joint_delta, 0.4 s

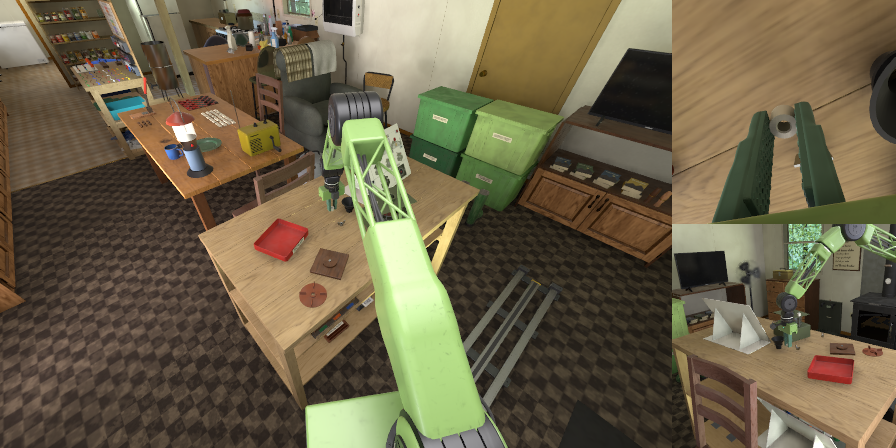R joints -4 63 78 0 39 -16, 1021 62 45, 0 0 -100, 34 -94 0, 19. Torso joints 816. Base. Head -8 43. Camera 22 183 892, 72 -10 -68, -14 -99 0

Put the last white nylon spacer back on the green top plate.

R531452527500523468492 E499500
